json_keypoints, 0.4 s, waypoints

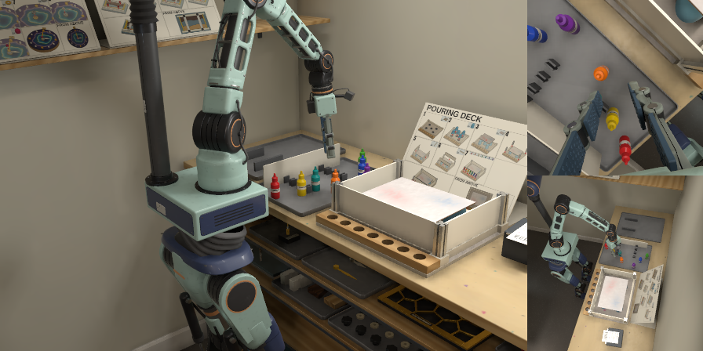R 473 70 1032, 9 -7 -99, -54 -84 1, 41. Base. Camera -726 -1227 1647, 55 75 -37, 80 -60 -4
{"arm": {"points": [461.9, 77.7, 1150.9, 489.3, 95.5, 1031.5, 456.2, 44.3, 1031.8]}, "base": [0.0, 0.0, 0.000]}

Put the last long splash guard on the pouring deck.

{"arm": {"points": [481.2, 165.7, 1149.9, 506.4, 190.0, 1031.2, 489.7, 131.4, 1031.3]}}
